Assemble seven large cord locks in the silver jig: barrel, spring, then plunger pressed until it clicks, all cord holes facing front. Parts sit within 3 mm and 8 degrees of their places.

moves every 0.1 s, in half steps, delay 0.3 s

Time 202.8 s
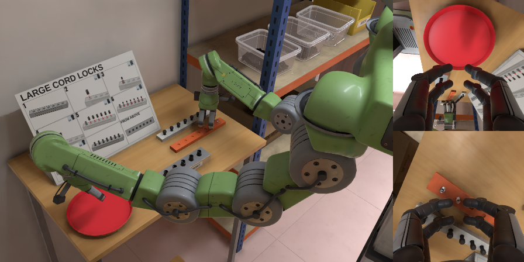C539 R516730541500600500486500401015t518484630i518515630m482515630r482485630e578681496 L439709438523589539414500551021t518519646i518481646m482482646r482519647e499667398

R502500499
Rt500503500i500498500m500498500r500502500
Rt500505500i500495500m500495500r500505500
Rt500505500
Rt500504500i500496500m500495500r500505500
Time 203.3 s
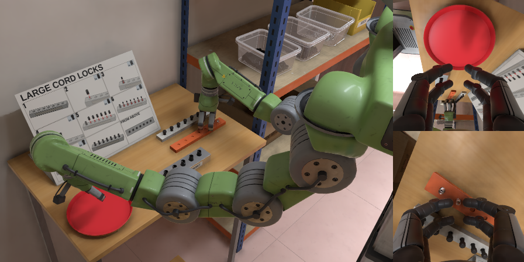C539 R516732541500600500486500401015t518484630i518515630m482515630r482485630e578682496 L439709438523589539414500551021t518519646i518481646m482482646r482519647e499667398

Rt500498500i500500501m500495500r500505500
Rm500495500r500505500
Rt500498500i500501500m500495500r500505500
Rt500502500i500498499m500499499r500501499
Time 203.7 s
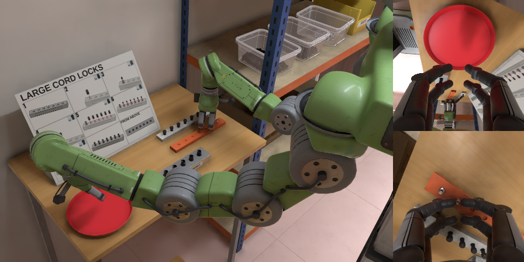C539 R516732541500600500486500401006t518489630i518511630m482510630r482490630e578682496 L439709438523589539414500551021t518519646i518481646m482482646r482519647e499667398

Rt500505499i500494498m500496497r500504497
Ri500494498
hold
Rt500503499i500495498m500496498r500504498
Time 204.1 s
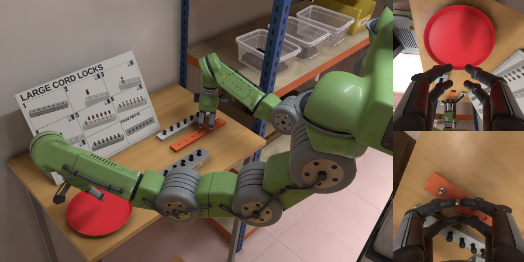C539 R516732541500600500486500401007t518488630i518511630m482507631r482493631e578682496 L439709438523589539414500551021t518519646i518481646m482482646r482519647e499667398

R502492499
R502482499
R501460497
R497440490
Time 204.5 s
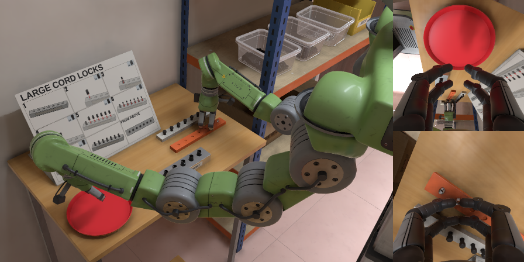C539 R516732541500600500486500401004t518489630i518509630m482506630r482494630e578682496 L439709438523589539414500551021t518519646i518481646m482482646r482519647e499667398

R486426471
R473424449
R460444426
R451470413e473474469 Le498500501
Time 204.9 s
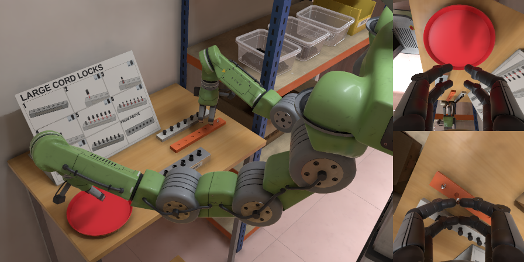C539 R516723539500600500486500401004t518489631i518509630m482506630r482494630e578680496 L439709438523589539414500551021t518519646i518481646m482482646r482519647e499667398

R448488408e471480466
R447494406e470488467
R448498405e469496465
R448498405
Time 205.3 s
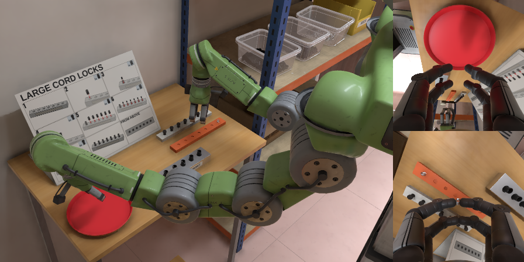C539 R507713524500600500486500401004t518489631i518509630m482506630r482494630e573674491 L439709438523589539414500551021t518519646i518481646m482482646r482519647e499667398

R449498407
R449498407
R448498405
R448498408
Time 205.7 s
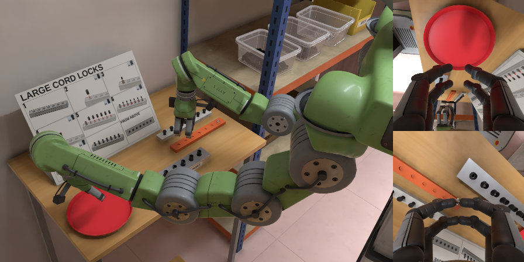C539 R495713504500600501486501401004t518489631i518509630m482506630r482494630e567672483 L439709438523589539414500551021t518519646i518481646m482482646r482519647e499667398

R448498405
R449498407
R453498414
R460498426
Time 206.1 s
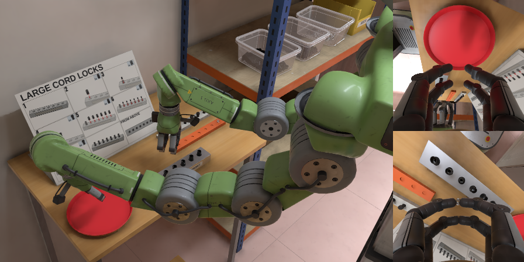C539 R484713484501600500486501401004t518489631i518509630m482506630r482494630e559670475 L439709438523589539414500551021t518519646i518481646m482482646r482519647e499667398

R473508449
R487518473
R498516492
hold
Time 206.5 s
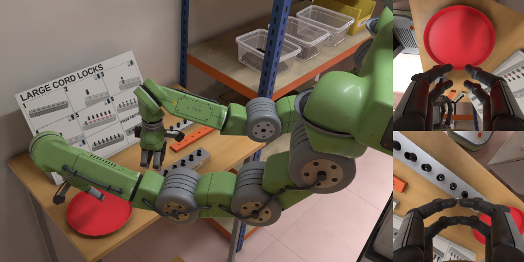C539 R474713467501600500486501401004t518489631i518509630m482506630r482494630e551665467 L439709438523589539414500551021t518519646i518481646m482482646r482519647e499667398

hold
hold
hold
R503516501
